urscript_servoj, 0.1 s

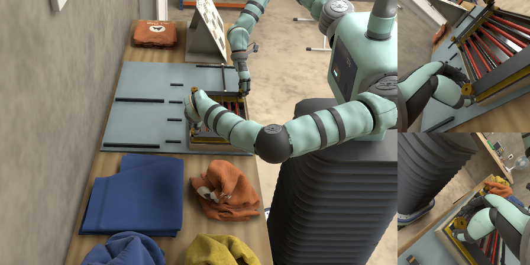R joints 88 85 -112 120 -60 41 86, 342 -242 84, 0 0 -100, -18 98 0, 26, tips 11 19 104, 20 58 106, 6 58 105. L joints 78 36 -77 78 112 -52 -16, 527 -1 83, 0 1 -100, -19 98 1, 25, tips 14 -21 105, 20 -59 106, 6 -59 105. Torso joints 259. Base. Camera 562 979 927, -4 -75 -66, -100 1 5
servoj([1.5354, 1.4754, -1.9536, 2.0910, -1.0387, 0.7234, 1.5001]) # right
rq_move(171) # right
set_thumb([0.011, 0.019, 0.104]) # right
set_index([0.020, 0.058, 0.106]) # right
set_middle([0.006, 0.058, 0.105]) # right
servoj([1.3630, 0.6252, -1.3516, 1.3659, 1.9489, -0.9089, -0.2714]) # left
rq_move(175) # left
set_thumb([0.014, -0.021, 0.105]) # left
set_index([0.020, -0.059, 0.106]) # left
set_middle([0.006, -0.059, 0.105]) # left
set_torso([0.259])
set_base([0.000, 0.000, 0.0000])

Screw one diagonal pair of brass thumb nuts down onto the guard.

servoj([1.5477, 1.3619, -1.9168, 1.9771, -1.0895, 1.0413, 1.0984]) # right
rq_move(168) # right
set_thumb([0.012, 0.019, 0.104]) # right
set_index([0.020, 0.059, 0.106]) # right
set_middle([0.005, 0.059, 0.105]) # right
servoj([1.4494, 0.6793, -1.5121, 1.5447, 1.4779, -0.7450, 0.5067]) # left
rq_move(173) # left
set_thumb([0.013, -0.020, 0.105]) # left
set_middle([0.006, -0.058, 0.105]) # left
set_base([0.000, 0.000, 0.0003])
